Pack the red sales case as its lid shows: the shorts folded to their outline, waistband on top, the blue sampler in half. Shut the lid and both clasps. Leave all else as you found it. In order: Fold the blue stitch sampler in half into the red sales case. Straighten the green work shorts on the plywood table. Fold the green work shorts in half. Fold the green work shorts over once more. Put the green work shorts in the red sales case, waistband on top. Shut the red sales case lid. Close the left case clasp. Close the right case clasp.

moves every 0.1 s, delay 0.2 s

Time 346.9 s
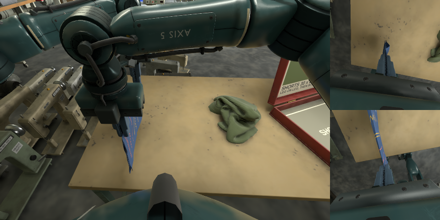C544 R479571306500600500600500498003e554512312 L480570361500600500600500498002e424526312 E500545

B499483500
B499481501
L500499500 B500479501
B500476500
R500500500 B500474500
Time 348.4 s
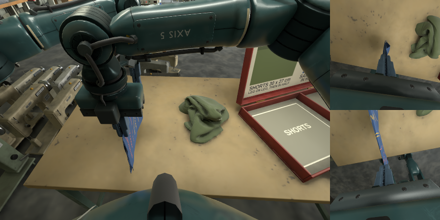C544 R479571306500600500600500498003e554512312 L480570361500600500600500498002e424526312 E500545

B500461501
B500460500
B499459500
B499459500
B500459501
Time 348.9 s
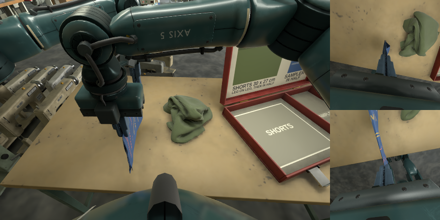C544 R479571306500600500600500498003e557512312 L480570361500600500600500498002e426526312 E500545

B500459501
B499459500
B499459500
B500460500
B500460501
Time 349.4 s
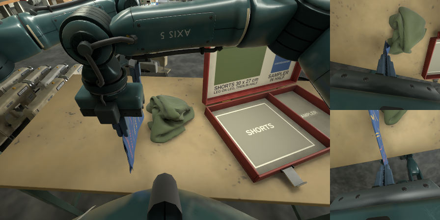C544 R479571306500600500600500498003e554512312 L480570361500600500600500498002e424526312 E500545

B499461501
B499461501
B500462500
B500463500
B499465500
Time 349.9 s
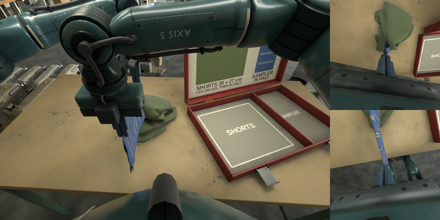C544 R479571306500600500600500498003e554512312 L480570361500600500600500498002e424526312 E500545

B499466500
B500467500
B500468501
B500470501
B499472500
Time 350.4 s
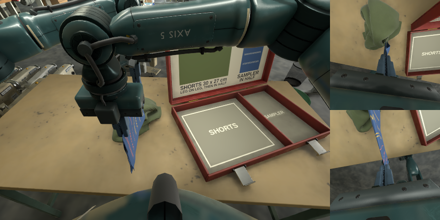C544 R479571306500600500600500498003e554512312 L480570361500600500600500498002e424526313 E500545

B499474500
B500475500
B500477500
B500479500
B500481501
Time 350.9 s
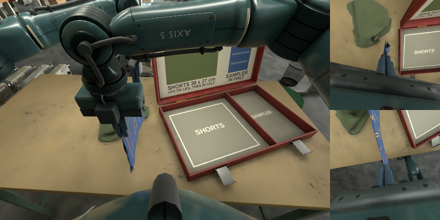C544 R479571306500600500600500498003e554512312 L480570361500600500600500498002e424526312 E500545

B500483501
B500485500
B500488500
B500490500
B499492500
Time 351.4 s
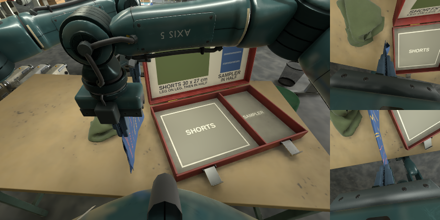C544 R479571306500600500600500498003e554512312 L480570361500600500600500498002e424526312 E500545

B499494500
hold
B501498499
B502497497
B504492493
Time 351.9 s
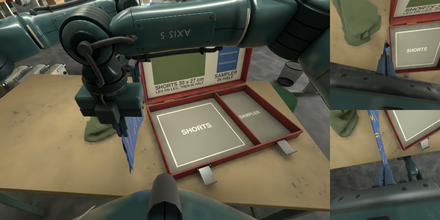C544 R479571306500600500600500498003e554512312 L480570361500600500600500498002e423526312 E500545

B506486488
B507481482
B509477478
B511473475
B513469472
